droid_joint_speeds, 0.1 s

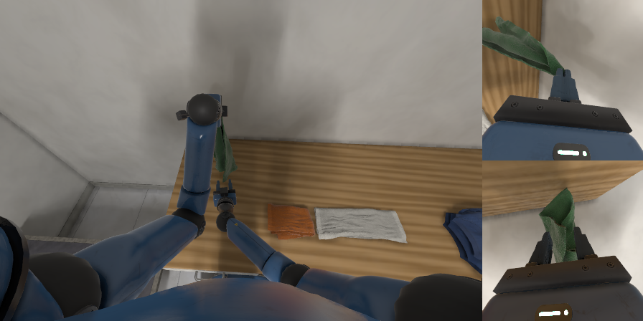R joints -48 9 65 -76 -37 89, 544 106 946, 92 15 -36, -16 99 0, 43. L joints -15 27 119 -11 -99 -82, 639 114 1298, 75 0 -66, 66 0 75, 3. Torso joints 841. Base. Head 3 54. Camera 103 4 1757, 58 3 -81, 5 -100 0

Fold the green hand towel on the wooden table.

[0.13, 0.25, -0.47, -0.32, 0.16, 0.33, 0.58, 0.00, 0.00, 0.00, 0.00, 0.00, 0.00, 0.99, 0.000, 0.000, 0.000, 0.00, 0.00, 0.00]
